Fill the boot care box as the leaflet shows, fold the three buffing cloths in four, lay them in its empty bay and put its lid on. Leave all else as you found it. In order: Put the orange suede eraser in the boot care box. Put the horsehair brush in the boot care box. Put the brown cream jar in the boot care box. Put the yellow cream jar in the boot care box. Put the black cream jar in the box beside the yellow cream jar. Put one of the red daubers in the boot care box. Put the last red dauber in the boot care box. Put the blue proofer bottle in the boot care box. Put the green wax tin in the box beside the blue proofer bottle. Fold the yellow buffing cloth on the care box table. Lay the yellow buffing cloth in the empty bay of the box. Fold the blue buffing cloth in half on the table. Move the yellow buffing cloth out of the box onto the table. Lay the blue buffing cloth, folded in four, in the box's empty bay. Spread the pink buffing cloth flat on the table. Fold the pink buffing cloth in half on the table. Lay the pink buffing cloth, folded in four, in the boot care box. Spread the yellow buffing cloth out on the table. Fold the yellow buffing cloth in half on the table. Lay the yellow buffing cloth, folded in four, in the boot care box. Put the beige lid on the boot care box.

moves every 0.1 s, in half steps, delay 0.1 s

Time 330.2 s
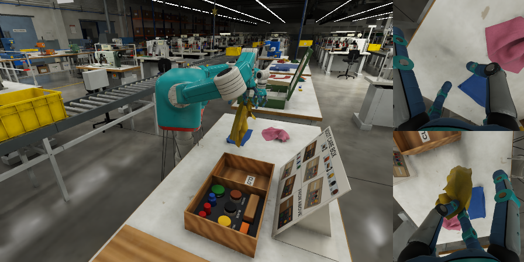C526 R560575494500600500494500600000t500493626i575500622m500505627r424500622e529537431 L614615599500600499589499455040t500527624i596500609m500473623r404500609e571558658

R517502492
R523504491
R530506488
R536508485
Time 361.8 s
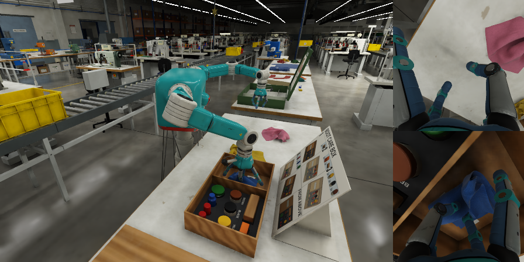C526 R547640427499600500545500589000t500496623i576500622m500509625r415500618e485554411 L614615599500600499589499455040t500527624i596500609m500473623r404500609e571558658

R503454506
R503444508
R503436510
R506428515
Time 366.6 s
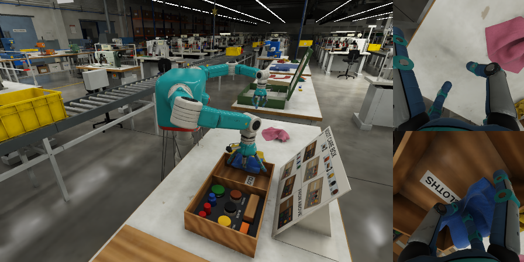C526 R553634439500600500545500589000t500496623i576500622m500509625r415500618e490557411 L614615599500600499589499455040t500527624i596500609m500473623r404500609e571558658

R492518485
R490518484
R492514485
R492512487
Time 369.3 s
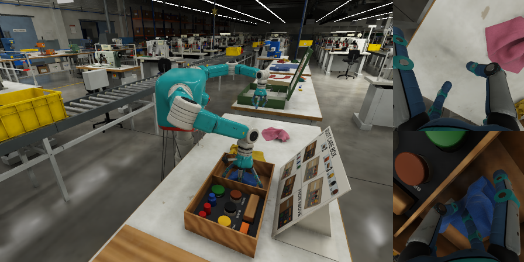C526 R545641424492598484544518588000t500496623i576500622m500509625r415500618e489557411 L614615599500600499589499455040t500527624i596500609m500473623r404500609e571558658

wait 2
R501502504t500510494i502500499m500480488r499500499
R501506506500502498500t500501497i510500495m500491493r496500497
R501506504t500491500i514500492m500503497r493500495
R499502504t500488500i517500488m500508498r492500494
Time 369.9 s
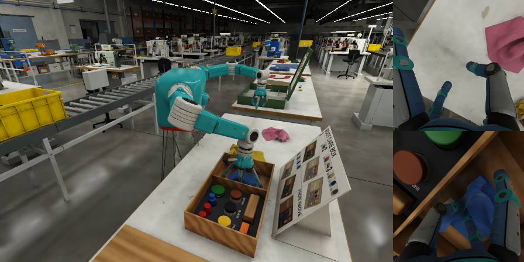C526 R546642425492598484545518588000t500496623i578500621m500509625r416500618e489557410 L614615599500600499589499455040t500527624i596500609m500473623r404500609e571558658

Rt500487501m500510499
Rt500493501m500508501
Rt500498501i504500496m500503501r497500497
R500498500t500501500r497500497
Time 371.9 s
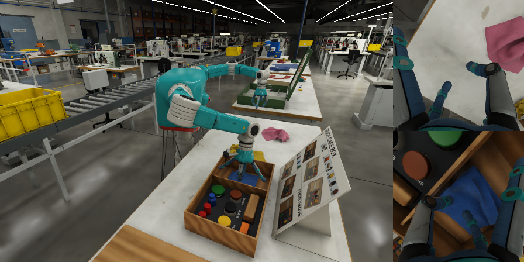C526 R546635427493599486544516588028t500479623i597500608m500520623r408500612e488554411 L614615599500600499589499455040t500527624i596500609m500473623r404500609e571558658

R500464512508500497500r495500495
R500458512509500495500
R500454514511500493500
R502454516511500495500r497500497
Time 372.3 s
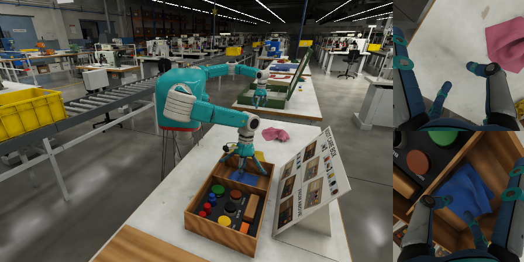C526 R547626429496600493545508589030t500478623i597500608m500522623r407500611e484549412 L614615599500600499589499455040t500527624i596500609m500473623r404500609e571558658

R502458514511498495500r497500497
R503466510509500495500
R501472510506500497500
R499478508504500499500
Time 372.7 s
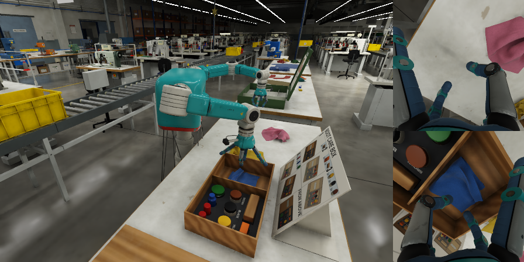C526 R548619432499600499545501589030t500478623i597500608m500522623r407500612e482546412 L614615599500600499589499455040t500527624i596500609m500473623r404500609e571558658

R499484504502500498500
R500490502
hold
hold
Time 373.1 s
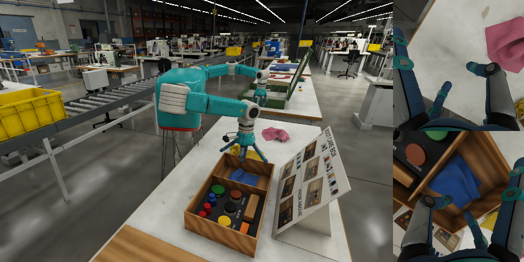C526 R548617433500600500545500589030t500478623i597500608m500522623r407500612e481545413 L614615599500600499589499455040t500527624i596500609m500473623r404500609e571558658

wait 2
R501498506500496500500t500496500m500504500
R504498513500492500500t500491500m500509500
R509496521500488500500
R514496528500482500500
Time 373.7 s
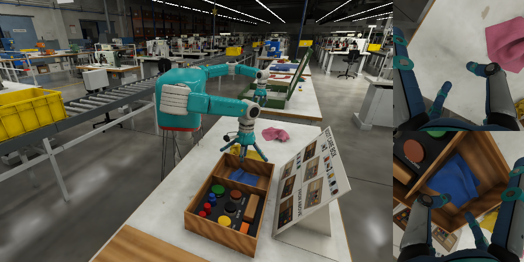C526 R549617436500600500540500592043t500471623i597500608m500528623r407500612e483547412 L614615599500600499589499455040t500527624i596500609m500473623r404500609e571558658

R521496539500476500500
R524496548500472500500
R527496552500470500500
R529496554500468500500
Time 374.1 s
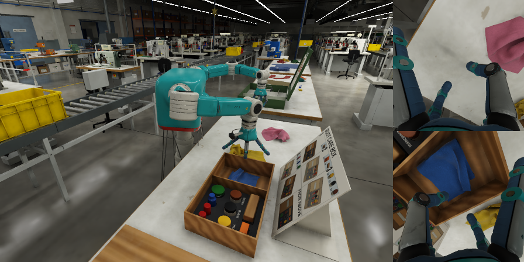C526 R555617445500600500521500598048t500470623i597500608m500531623r407500612e492552412 L614615599500600499589499455040t500527624i596500609m500473623r404500609e571558658

R529496556500466500500e556522506
R529496556500466498500
R529496556500466498500
R529498556500466500500
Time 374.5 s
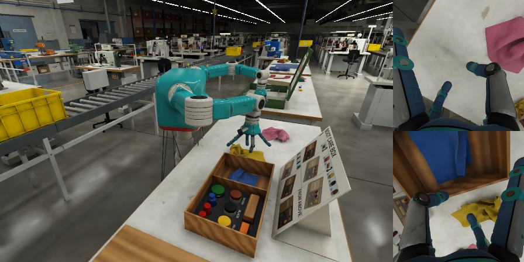C526 R560617456500600500498500600048t500470623i597500608m500531623r407500612e501556413 L614615599500600499589499455040t500527624i596500609m500473623r404500609e571558658

R529498554500468500500
R529498554500468500500
R531498555500466500500
R531500555500466500500
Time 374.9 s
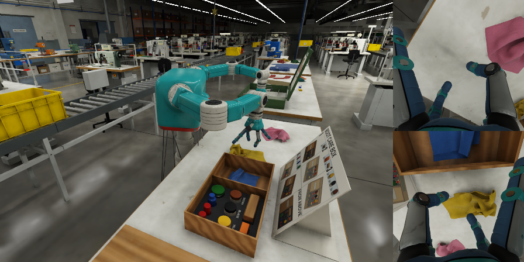C526 R568617469500600500470500595048t500470623i597500608m500531623r407500612e517562418 L614615599500600499589499455040t500527624i596500609m500473623r404500609e571558658

R531500555500466500500
R531502555502466500500
R533502553500468498500
R533504551500468498500
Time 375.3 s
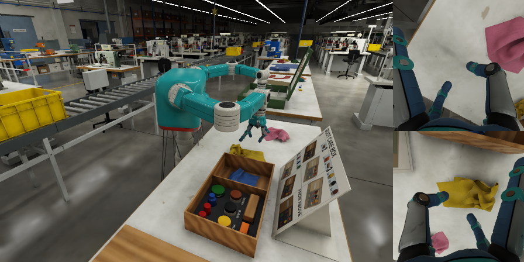C526 R576618481500600500447500585048t500470623i597500608m500531623r407500612e529566426 L614615599500600499589499455040t500527624i596500609m500473623r404500609e571558658

R533504553500466500500
R533504553500466500500
R533502553500468498500
R531504551500468498500
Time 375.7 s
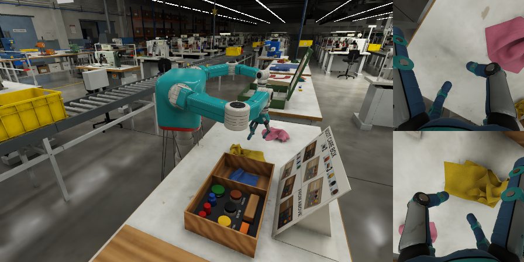C526 R583619492500600500428500569048t500470623i597500608m500531623r407500612e540569435 L614615599500600499589499455040t500527624i596500609m500473623r404500609e571558658

R531504553500466500500
R533504553500466500500
R533504553500466498500
R533504553500466498500
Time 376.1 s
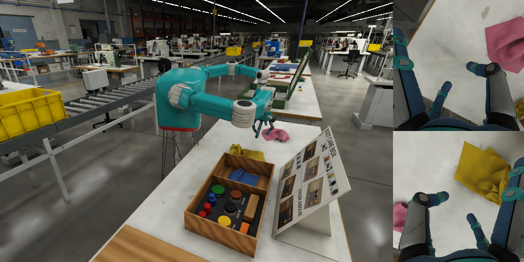C526 R591621504500600500412500548048t500470623i597500608m500531623r407500612e548571446 L614615599500600499589499455040t500527624i596500609m500473623r404500609e571558658

R533504553500466500500
R533504551500466500500
R533506551500468498500
R531504551502468498500
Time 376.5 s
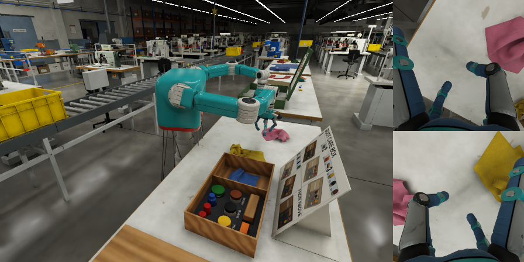C526 R599622515500600500403500525048t500470623i597500608m500531623r407500612e555571458 L614615599500600499589499455040t500527624i596500609m500473623r404500609e571558658

R528506546502470500500
R525510538500474500500
R524514532500480498500
R522516529500484498500
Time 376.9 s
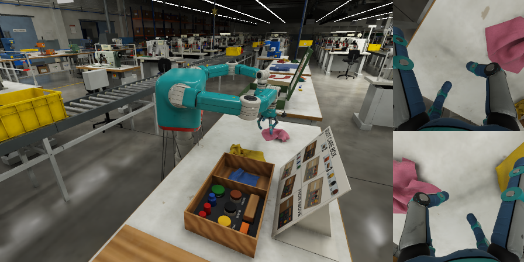C526 R604624523499600500400499506048t500470623i597500608m500531623r407500612e557572466 L614615599500600499589499455040t500527624i596500609m500473623r404500609e571558658

R522518529500490500500
R522520527500492500500
R523524525500492498500
R521526523500492498500
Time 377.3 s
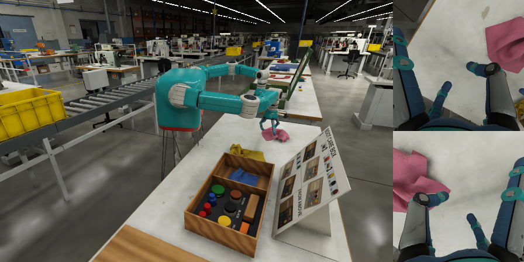C526 R611630529500600500400500497048t500470623i597500608m500531623r407500612e560574478 L614615599500600499589499455040t500527624i596500609m500473623r404500609e571558658

R521528523500494500500
R523528523500494500500
R521528523500494500500
R519526523500494500500
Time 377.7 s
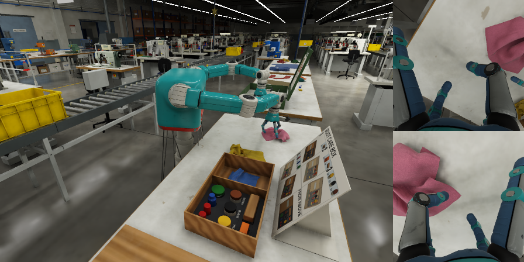C526 R616637534499600500400499492048t500470623i597500608m500531623r407500612e560577489 L614615599500600499589499455040t500527624i596500609m500473623r404500609e571558658

R516518518500494498500
R511512512
R505506505500498500500
hold
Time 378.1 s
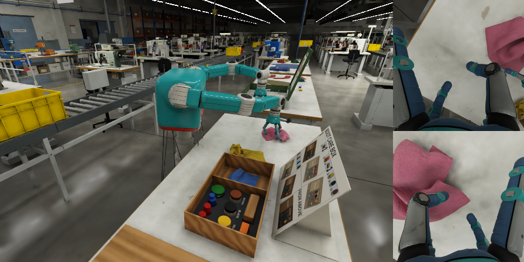C526 R619640537500600500401500489048t500470623i597500608m500531623r407500612e559578496 L614615599500600499589499455040t500527624i596500609m500473623r404500609e571558658

R498496502
hold
R498498500
R500504500
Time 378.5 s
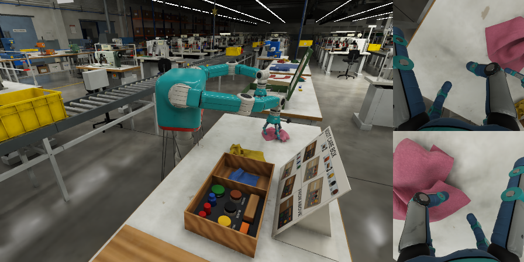C526 R619640537500600500401500489048t500470623i597500608m500531623r407500612e559578497 L614615599500600499589499455040t500527624i596500609m500473623r404500609e571558658

R500512502500500498500
R502518502
R502520500
R502518500
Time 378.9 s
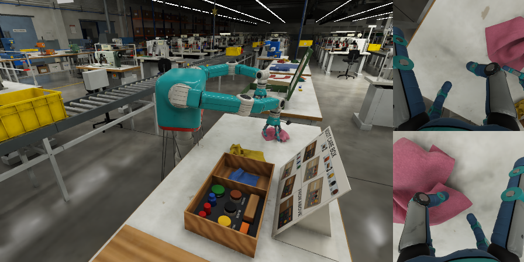C526 R619644537500600500401500489048t500470623i597500608m500531623r407500612e559580498 L614615599500600499589499455040t500527624i596500609m500473623r404500609e571558658

R500512502
R500510502
R498508500
R498508500
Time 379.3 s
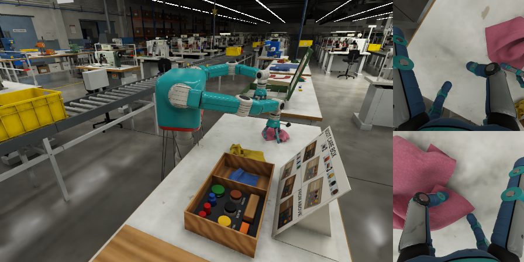C526 R620647537500600500401500489048t500470623i597500608m500531623r407500612e558582501 L614615599500600499589499455040t500527624i596500609m500473623r404500609e571558658

R498506500
R498506502
R498506500
R498504500
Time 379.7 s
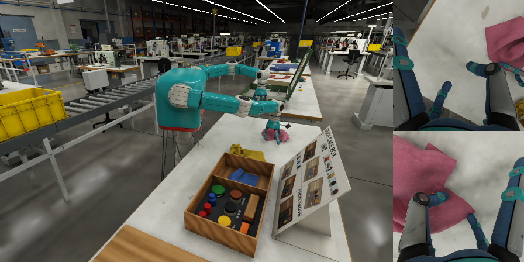C526 R620649537501600500401501489048t500470623i597500608m500531623r407500612e558582502 L614615599500600499589499455040t500527624i596500609m500473623r404500609e571558658

hold
hold
Rt500504500m500495500
hold
Rt500504500
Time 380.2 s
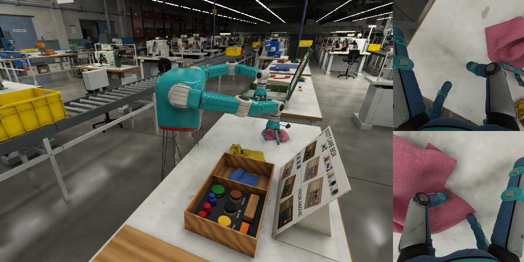C526 R620649538501600500401501489043t500472623i597500608m500528623r407500612e558582502 L614615599500600499589499455040t500527624i596500609m500473623r404500609e571558658

Rt500504500m500496500
Rt500504500m500496500
Rm500496500
Rt500504501m500496501
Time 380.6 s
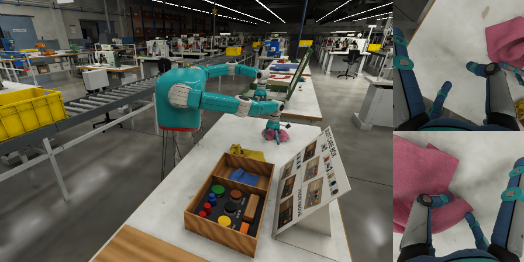C526 R620649538501600500401501489034t500476623i597500608m500524623r407500612e558582502 L614615599500600499589499455040t500527624i596500609m500473623r404500609e571558658

Rm500496501
Rt500504500m500496500
Rt500505500m500495500
Rt500505500m500495500
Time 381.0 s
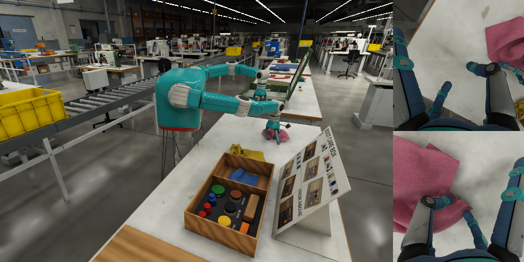C526 R620649538501600500401501489027t500480623i597500608m500520623r407500612e558582502 L614615599500600499589499455040t500527624i596500609m500473623r404500609e571558658

Rt500504500m500495500
Rt500504500m500495500
Rt500504500m500495500
Rt500504500m500496500
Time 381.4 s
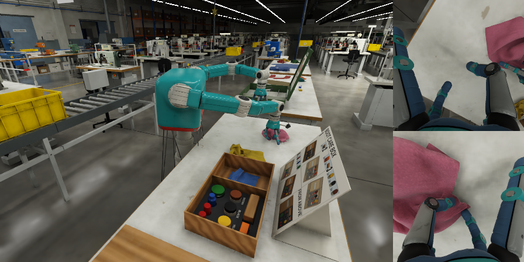C526 R620649538501600500401501489014t500486623i597500608m500514623r407500612e558582502 L614615599500600499589499455040t500527624i596500609m500473623r404500609e571558658

Rt500504500m500496500
Rt500504501m500496501
Rt500503501m500496501
Rt500504500m500496500
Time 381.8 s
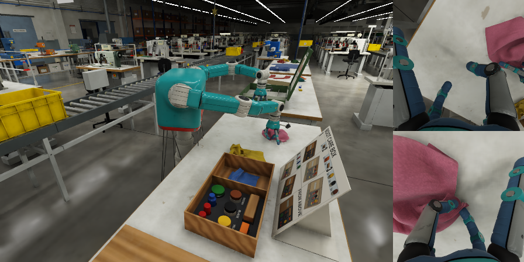C526 R620649538501600500401501489005t500491623i597500608m500509623r407500612e558582502 L614615599500600499589499455040t500527624i596500609m500473623r404500609e571558658

Rt500504500m500495500
Rt500505500m500494500
Rt500502499m500496498
Rt500508495i498500502m500488493r498500498
Rt500514492i495500504m500481488r501500501
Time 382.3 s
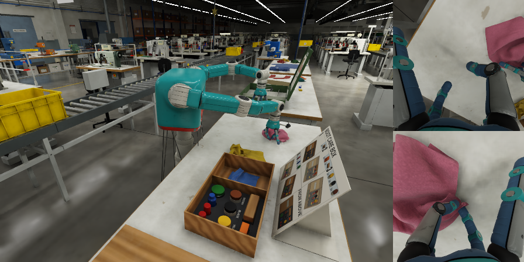C526 R620649538501600500401501489002t500492624i597500608m500508624r407500612e558582502 L613615599500600499589499455040t500527624i596500609m500473623r404500609e571558658

Ri493500505m500480488r504500503
Ri494500505r505500504
Rt500514492i495500504r505500503
Ri494500504r505500503
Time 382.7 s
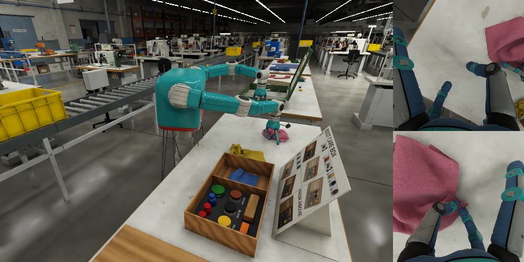C526 R620649538501600500401501489000t500493624i590500613m500507624r411500615e558582502 L614615599500600499589499455040t500527624i596500609m500473623r404500609e571558658

hold
Ri495500503r506500503
Ri494500503r506500503
R496502497i494500503r506500503
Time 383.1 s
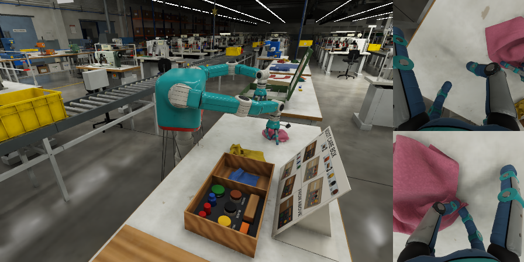C526 R620649538501600500401501489000t500494624i583500618m500507624r419500619e558582502 L614615599500600499589499455040t500527624i596500609m500473623r404500609e571558658

R492498497i494500503r506500503
R488492496i495500503
R484486496500502502500
R485480494
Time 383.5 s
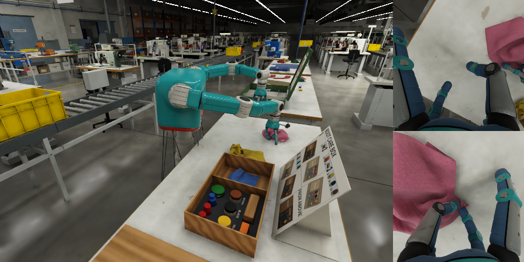C526 R619648537500600500401500489000t500493624i577500621m500507624r424500621e558582499 L614615599500600499589499455040t500527624i596500609m500473623r404500609e571558658

R483480494i499500500e507488467
R481482493
R479484491
R473486488
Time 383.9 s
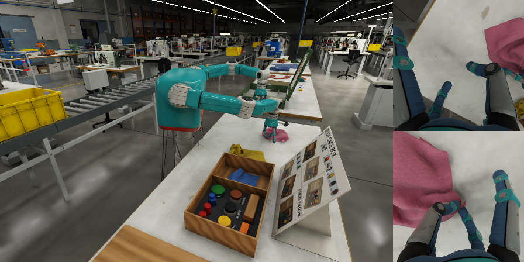C526 R614645535500600500401500490000t500494624i576500622m500507624r424500622e559580490 L614615599500600499589499455040t500527624i596500609m500473623r404500609e571558658

R467486487
R462486485
R458488482i499500500
R458488482
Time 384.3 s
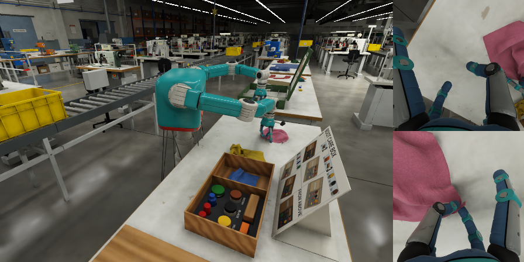C526 R608643533500600500400500490000t500494624i576500622m500507624r424500622e559580481 L614615599500600499589499455040t500527624i596500609m500473623r404500609e571558658

R460488484
R464488485
R468490485
R473492488
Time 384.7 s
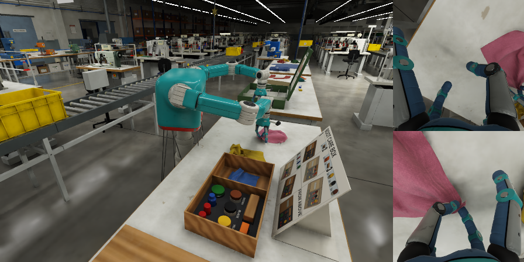C526 R599641529499600500400499490000t500494624i575500622m500507624r424500622e557580470 L614615599500600499589499455040t500527624i596500609m500473623r404500609e571558658

R479492493
R486494496498500500500
hold
hold
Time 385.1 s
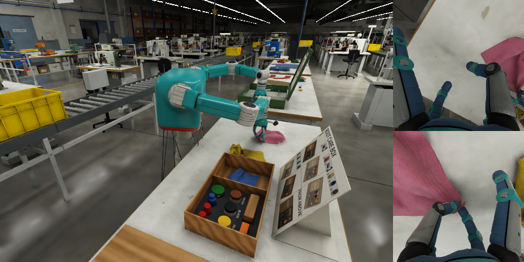C526 R596640528499600500401499490000t500494624i575500622m500507624r424500622e557580468 L614615599500600499589499455040t500527624i596500609m500473623r404500609e571558658

L501502494500502500500t500502500m500498500
L502508484500504500500t500504500m500496500
L506518471502508500500
L509524461502512500500
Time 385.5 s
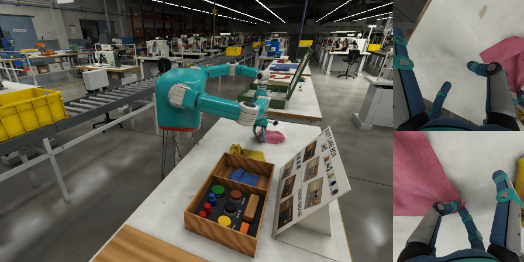C526 R596640528499600499401499490000t500494624i575500622m500507624r424500622e557580468 L615617595500600500588500452046t500530624i596500609m500471623r404500609e572560655

L513530449500514500500
L516538440500516500500
L516542440500518500500
L516540444500518498500
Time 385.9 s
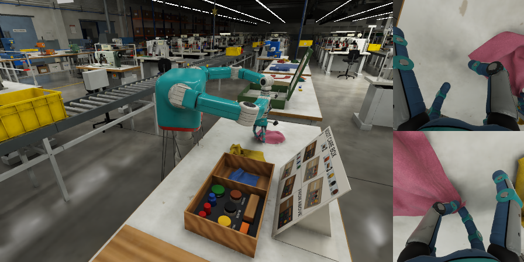C526 R596640528499600500401499490000t500494624i575500622m500507624r424500622e557580468 L618625583499600500581501442048t500531624i596500609m500469623r404500609e576565642

L512536455500514498500
L509534467500508500500
L506534475500504500500
L505536478
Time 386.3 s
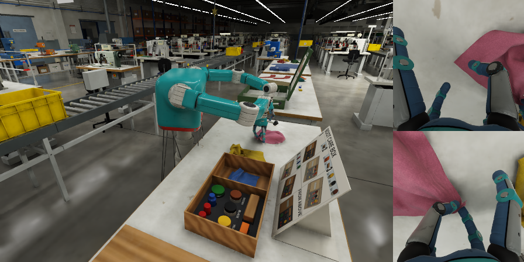C526 R596640528499600500401499490000t500494624i575500622m500507624r424500622e557580468 L621634575500600500577501436048t500531624i596500609m500469623r404500609e578570633

L504536482
L502534486
L501526490
L501520494
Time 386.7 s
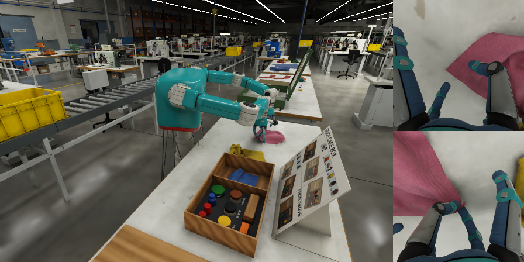C526 R596640528499600500401499490000t500494624i575500622m500507624r424500622e557580468 L622641572500600501577501436048t500531624i596500609m500469623r404500609e577574628

hold
hold
hold
hold
L500504500
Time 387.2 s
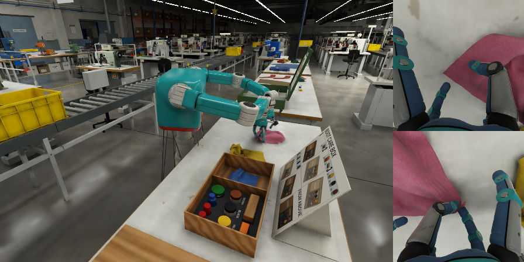C526 R596640528499600500401499490000t500494624i575500622m500507624r424500622e557580468 L622643571500600500577500436048t500531624i596500609m500469623r404500609e577575627

L500514500
L498518498
L498514498
L498512500
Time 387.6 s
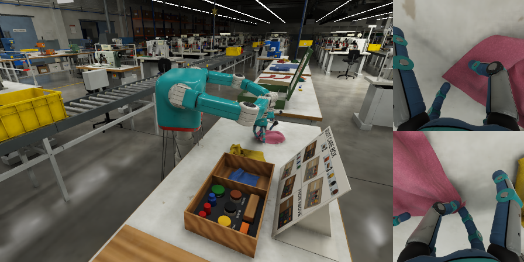C526 R596640528499600500401499490000t500494624i575500622m500507624r424500622e557580468 L622647571500600500577500436048t500531624i596500609m500469623r404500609e577577626

L498510502
L498508500
L498506500
hold
